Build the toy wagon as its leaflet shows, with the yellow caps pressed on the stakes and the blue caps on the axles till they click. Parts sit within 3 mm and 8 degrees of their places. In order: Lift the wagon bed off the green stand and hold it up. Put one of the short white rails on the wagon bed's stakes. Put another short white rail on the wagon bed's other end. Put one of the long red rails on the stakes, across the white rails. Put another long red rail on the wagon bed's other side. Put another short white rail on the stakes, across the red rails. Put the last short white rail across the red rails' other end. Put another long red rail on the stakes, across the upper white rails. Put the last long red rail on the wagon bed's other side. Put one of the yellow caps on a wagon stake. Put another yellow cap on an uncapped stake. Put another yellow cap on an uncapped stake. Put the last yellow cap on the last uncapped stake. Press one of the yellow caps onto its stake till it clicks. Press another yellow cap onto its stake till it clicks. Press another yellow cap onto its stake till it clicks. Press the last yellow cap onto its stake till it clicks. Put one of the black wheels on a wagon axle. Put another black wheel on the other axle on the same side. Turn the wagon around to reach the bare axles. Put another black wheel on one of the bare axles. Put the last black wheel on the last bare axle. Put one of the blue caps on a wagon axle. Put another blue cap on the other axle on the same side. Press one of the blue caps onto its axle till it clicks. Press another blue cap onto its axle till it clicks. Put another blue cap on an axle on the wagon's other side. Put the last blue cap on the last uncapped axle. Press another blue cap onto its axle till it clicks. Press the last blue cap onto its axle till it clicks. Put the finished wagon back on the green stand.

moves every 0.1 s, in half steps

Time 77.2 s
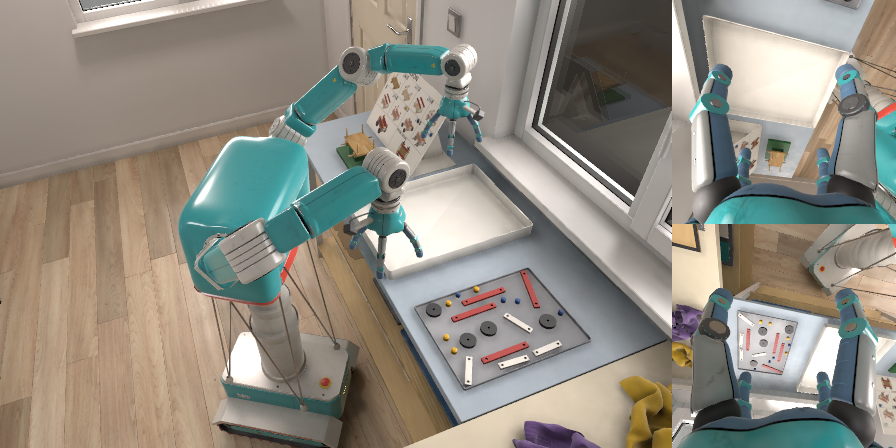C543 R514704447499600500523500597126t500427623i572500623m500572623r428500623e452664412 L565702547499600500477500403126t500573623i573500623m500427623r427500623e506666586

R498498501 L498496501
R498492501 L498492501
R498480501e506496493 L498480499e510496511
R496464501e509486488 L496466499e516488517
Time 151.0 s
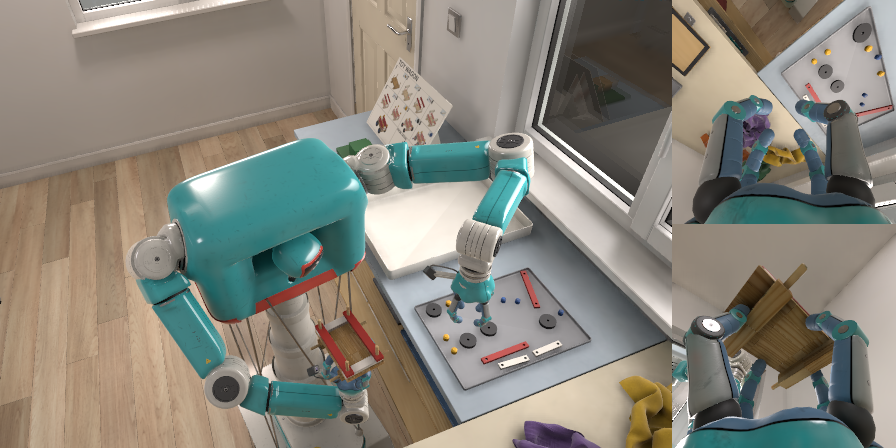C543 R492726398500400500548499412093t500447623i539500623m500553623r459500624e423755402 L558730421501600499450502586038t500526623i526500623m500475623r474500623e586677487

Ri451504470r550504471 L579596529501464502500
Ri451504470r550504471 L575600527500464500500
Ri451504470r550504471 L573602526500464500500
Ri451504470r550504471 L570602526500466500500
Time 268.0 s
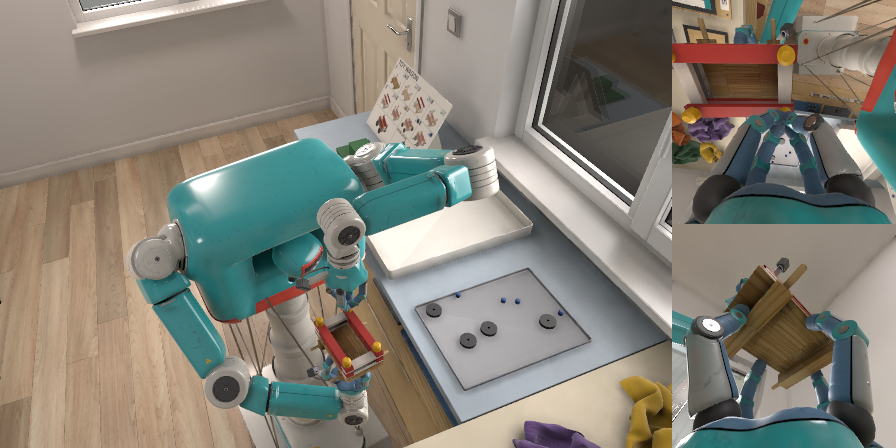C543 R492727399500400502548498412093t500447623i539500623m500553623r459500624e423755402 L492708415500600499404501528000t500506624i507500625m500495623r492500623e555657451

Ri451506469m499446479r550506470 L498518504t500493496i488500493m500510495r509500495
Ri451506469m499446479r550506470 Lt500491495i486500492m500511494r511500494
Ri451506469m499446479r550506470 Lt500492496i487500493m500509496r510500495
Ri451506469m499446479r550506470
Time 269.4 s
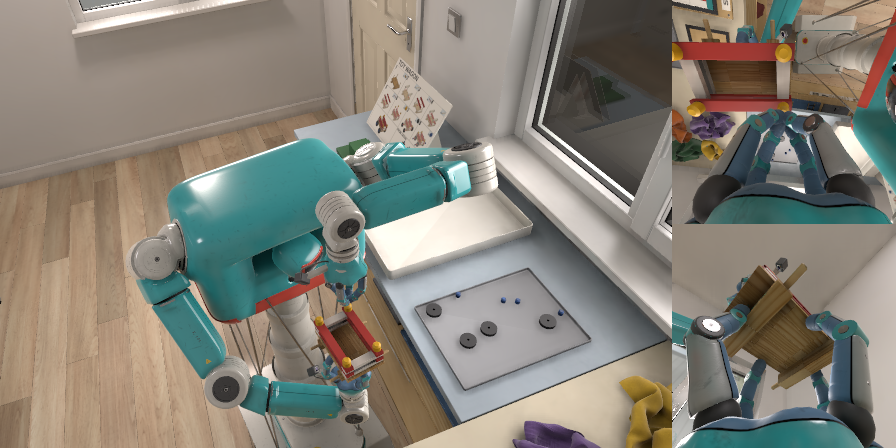C543 R492725398500400500548499412093t500447623i539500623m500553623r459500624e423755402 L492703415500600499404501528000t500506624i507500625m500495623r492500623e555655451

Ri451506469m499446479r550506470 L498506501t500493496i488500493m500509495r509500495
Ri451506469m499446479r550506470 L498518501497500499500t500495497i491500495m500506497r506500497
Ri451506469m499446479r550506470 L499522503r505500497
Ri451506469m499446479r550506470 L501518502t500495497i491500495m500505497
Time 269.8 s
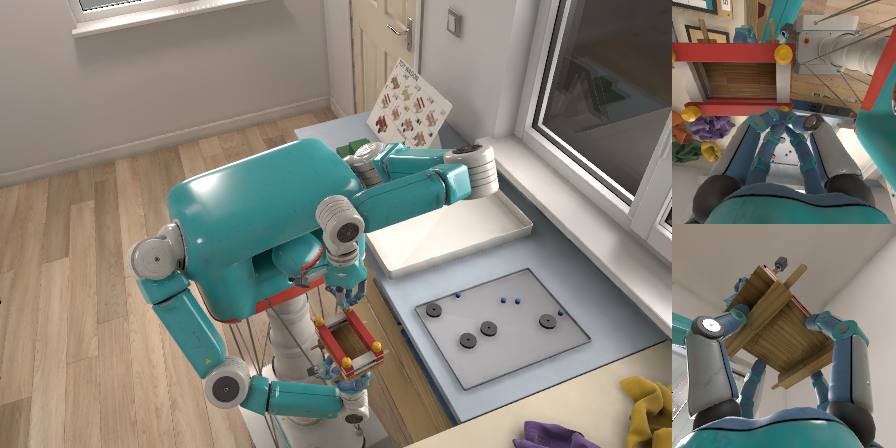C543 R492726398500400500548499412093t500447623i539500623m500553623r459500624e423755402 L492706415501600498404501528000t500506624i508500625m500495623r491500624e555657451

Ri451506469m499446479r550506470 L499518503
Rt500538493i451506469m499446479r550506470 L499520503i492500495
Ri451506469m499446479r550506470 L499518503t500493496i488500493m500508495r509500495
Ri451506469m499446479r550506470
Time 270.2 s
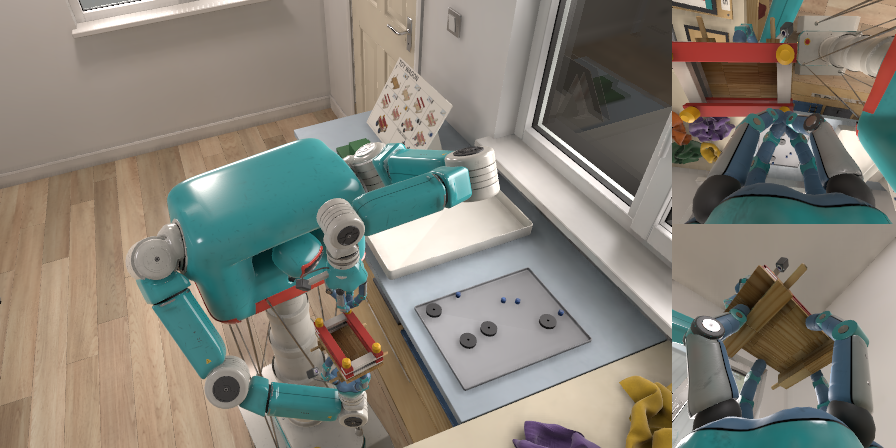C543 R492727398500400503548498412093t500447623i539500623m500553623r459500624e423755402 L492708415501600498404501528000t500506623i508500624m500495622r491500623e556658451

Ri451506469m499446479r550506470
Ri451506469m499446479r550506470 L498510501502500499500i487500494m500509496r510500495
Ri451506469m499446479r550506470
Ri451506469m499446479r550506470 L501510502
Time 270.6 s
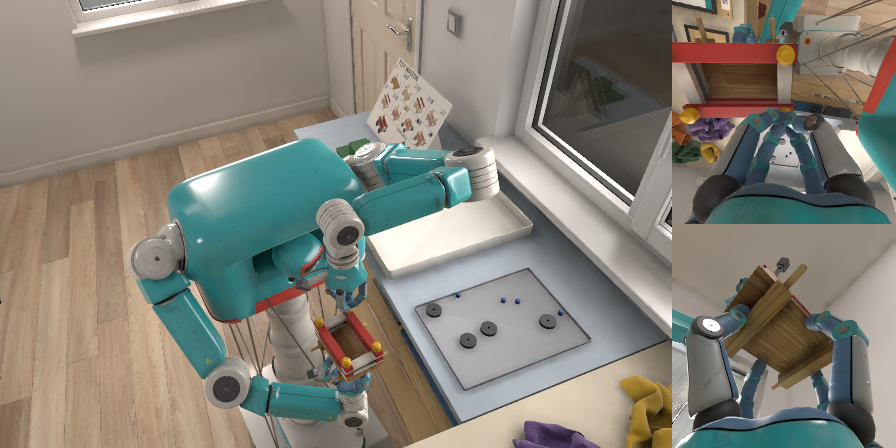C543 R492727398500400503548497412093t500447623i539500623m500553623r459500624e424755402 L492708415501600498404501528000t500506623i507500624m500495622r492500623e555657451

Rt500541489i451500471m500445480r549500472 L502490499
L504468492
L521466462t500492496e494490502
L538478427i486500492m500511494r511500494
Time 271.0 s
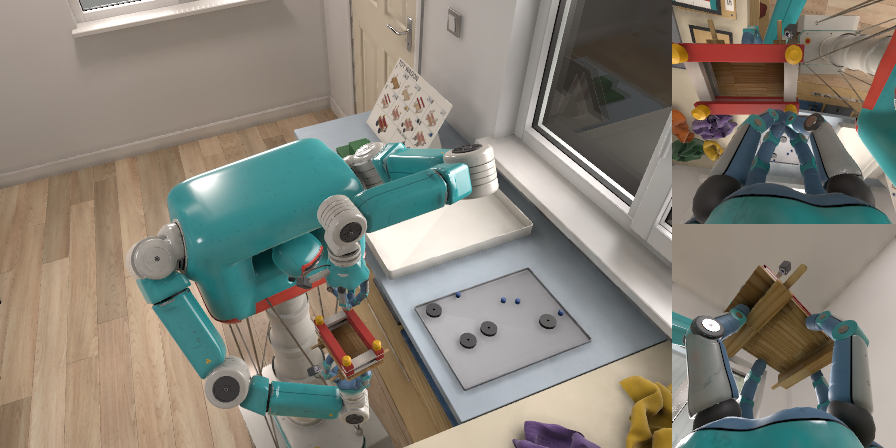C543 R492725399499400501548499412093t500447623i539500623m500553623r459500624e423755402 L494704412501600498404501528000t500506623i507500625m500495623r492500623e555656451

L548490410
L548496410t500492496
L537504430
L522512457
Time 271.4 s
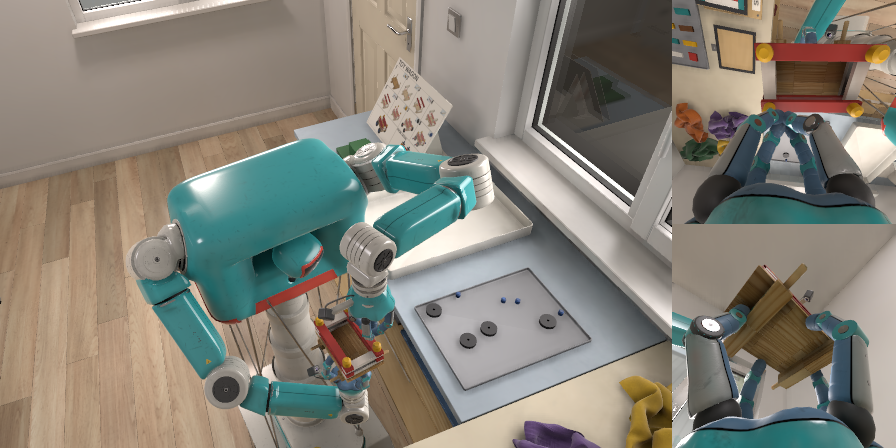C543 R492725398500400500548500412093t500447623i539500623m500553623r459500624e423755402 L504703393500600499404501528000t500506624i507500625m500495623r492500623e552660447

L511516481t500493496i488500493m500509495r509500495
L504518495t500495497i491500495m500506497r506500497
L500518500m500505497r505500497
L500520500i490500495m500506497r507500497
